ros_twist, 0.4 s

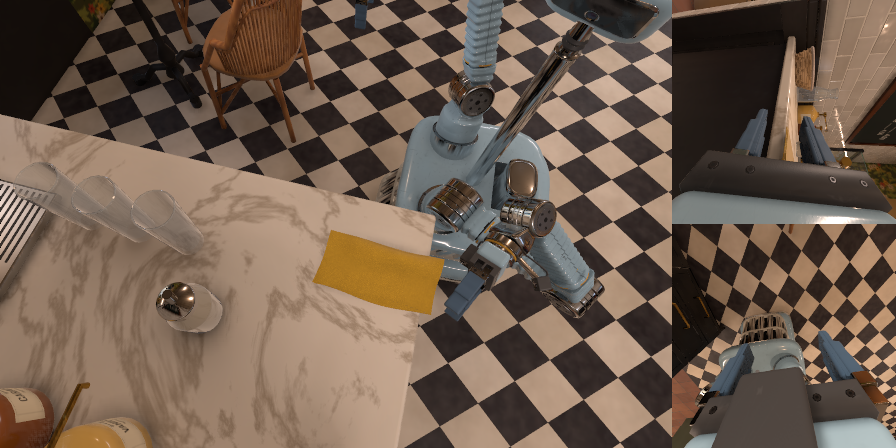R 424 -202 890, 0 0 -100, 0 -100 0, 94. L 94 544 933, 45 88 -14, 28 1 96, 46. Camera 275 695 1581, 9 -36 -93, -97 -25 0

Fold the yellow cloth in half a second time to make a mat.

right_twist: {linear: {x: 0.000, y: 0.000, z: 0.000}, angular: {x: 0.00, y: 0.00, z: 0.00}}
right_gripper: {position: 0.094}
left_twist: {linear: {x: 0.063, y: -0.016, z: -0.022}, angular: {x: 0.00, y: -0.11, z: 0.00}}
left_gripper: {position: 0.046}
